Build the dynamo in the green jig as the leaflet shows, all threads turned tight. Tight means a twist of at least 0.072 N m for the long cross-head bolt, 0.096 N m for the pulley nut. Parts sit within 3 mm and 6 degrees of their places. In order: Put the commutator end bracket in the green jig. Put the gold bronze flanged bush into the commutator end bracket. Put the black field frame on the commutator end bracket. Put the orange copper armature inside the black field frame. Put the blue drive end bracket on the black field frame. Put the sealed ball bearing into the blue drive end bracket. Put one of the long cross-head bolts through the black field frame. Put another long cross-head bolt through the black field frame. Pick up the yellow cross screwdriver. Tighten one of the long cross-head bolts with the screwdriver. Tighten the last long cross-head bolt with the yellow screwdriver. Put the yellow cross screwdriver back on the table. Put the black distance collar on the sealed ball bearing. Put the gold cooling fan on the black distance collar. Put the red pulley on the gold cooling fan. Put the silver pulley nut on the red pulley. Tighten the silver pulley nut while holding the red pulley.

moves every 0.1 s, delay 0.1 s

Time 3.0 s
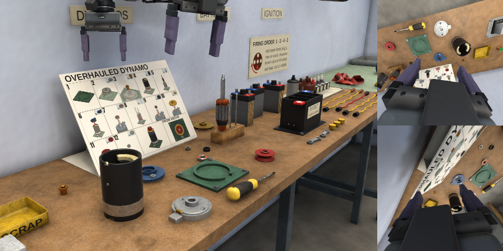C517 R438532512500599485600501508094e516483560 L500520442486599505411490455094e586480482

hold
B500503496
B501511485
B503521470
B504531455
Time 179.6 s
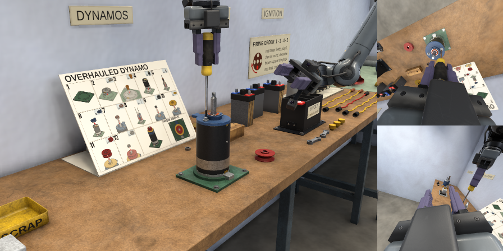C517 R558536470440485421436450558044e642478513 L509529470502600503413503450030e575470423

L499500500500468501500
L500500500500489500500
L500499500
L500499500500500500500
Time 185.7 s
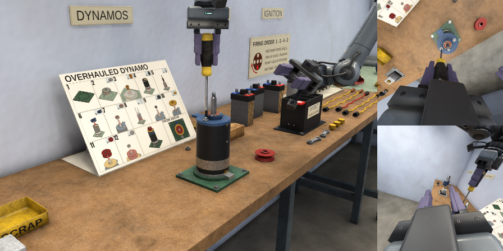C517 R558536470440485421436450558044e642478513 L509529469499600496599502516030e578476412

L501500500500445501500
L501500500500445500500
L500499501500445500500
L501499501500445500500
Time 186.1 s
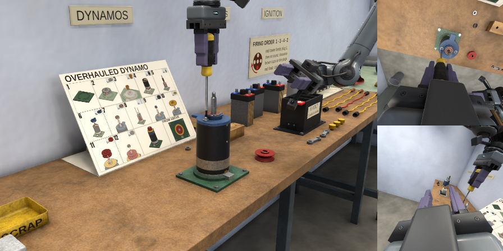C517 R558536470440485421436450558044e642478513 L509529469502600496544503590030e577475414

L501500501500445500500
L500501501500445500500e495493511
L500499501500445500500
L500499501500445500500
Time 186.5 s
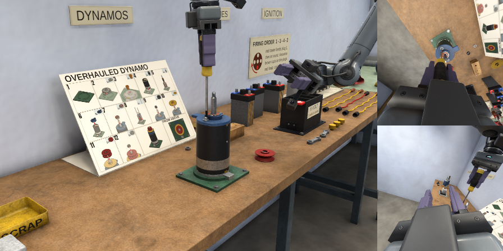C517 R558536470440485421436450558044e642478513 L509529470504600499462502592030e575473418

L500500500500445500500
L499499501500445500500
L499499501499445500500
L500500500499445500500e501496507
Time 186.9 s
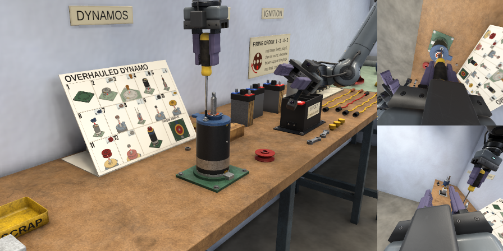C517 R558536470440485421436450558044e642478513 L509529470504600503405502532030e574469424

L500500500500445500500e504502500
L499500500500445500500e505504498
L499500501500444500500e504503498
L499500500500448500500e503502500
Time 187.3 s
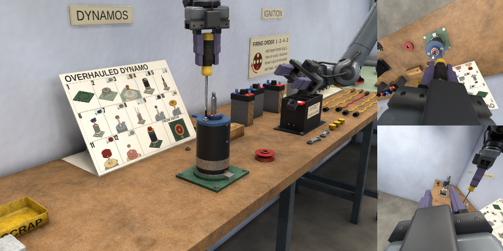C517 R558536470440485421436450558044e642478513 L509529470501600504413503450030e576470423

L500500500500468500500
hold
L499499500
L499499500500500500500
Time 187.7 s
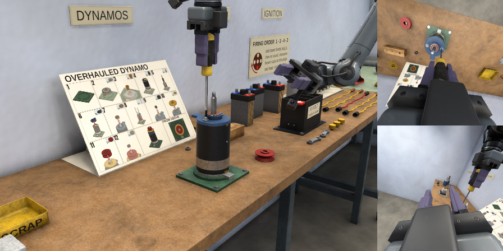C517 R558536470440485421436450558044e642478513 L509529470499600504439503421030e576470424

hold
L500501500
L500503499
L500504500
L500504500500504500500
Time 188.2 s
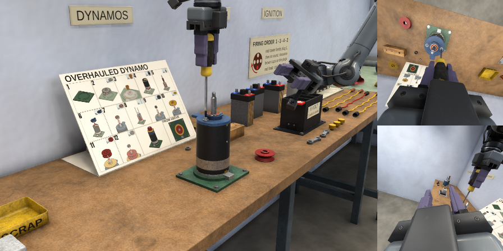C517 R558536470440485421436450558044e642478513 L509530470499600504439502421030e576470425

L500504500500524501500
L500504500500545501500
L500503499500554500500
L501503499500556501500
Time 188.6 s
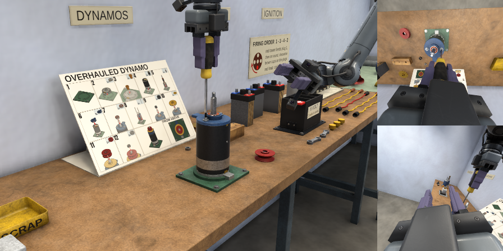C517 R558536470440485421436450558044e642478513 L509531470501600504410503456030e577472421

L502503499501557501500
L501503499500557501500
L501503499500557501500
L501503499500557501500
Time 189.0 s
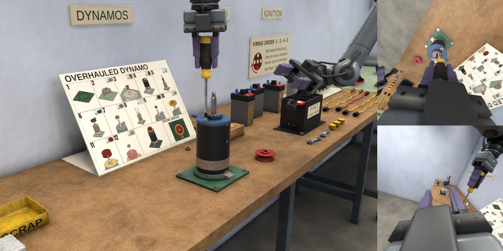C517 R558536470440485421436450558044e642478513 L509531470504600503404503529030e578474418

L501503499500556500500
L500503499500556500500
L500503498501557500500
L500503498501557500500
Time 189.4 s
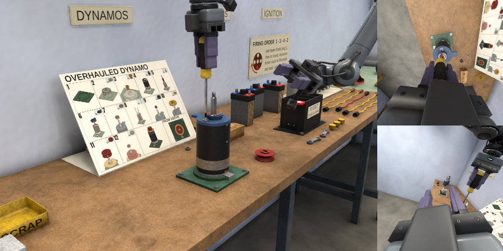C517 R558536470440485421436450558044e642478513 L509531470504600498469503595030e578475415

L500503499500557500500
L500503499500557501500
L500503499500556501500
L500503499500557500500
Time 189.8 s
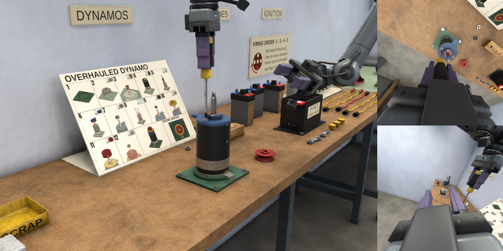C517 R558536470440485421436450558044e642478513 L509531470502600496542502591030e577475414

L500503500499557500500
L500503500500556501500
L500503499500556500500
L500503499500557500500e489495499
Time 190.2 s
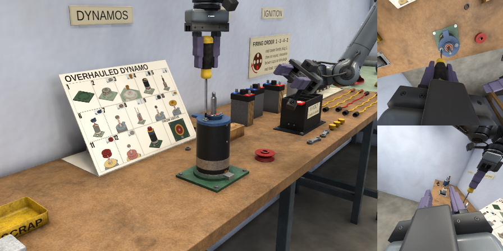C517 R558536470440485421436450558044e642478513 L509531470498600496598502517030e575475413

L500503500500557501500
L500503500500556501500
L500503500499557500500
L500503500499557501500
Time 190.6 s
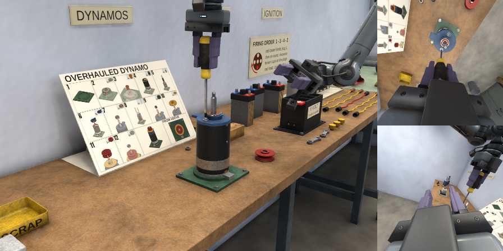C517 R558536470440485421436450558044e642478513 L508531470496600499578502437030e569471413

L501503499500557501500e487494495
L501503499500556501500e496500495
L501503500500556501500e501501497
L501503500500556501500e501501498
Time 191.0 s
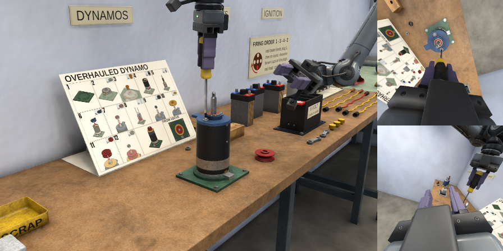C517 R558536470440485421436450558044e642478513 L509531470497600502503502400030e566470413

L501503499500557500500e502501499
L501503499500557501500e501501500
L501503499500557501500e498499500
L501503499500553501500e496497500
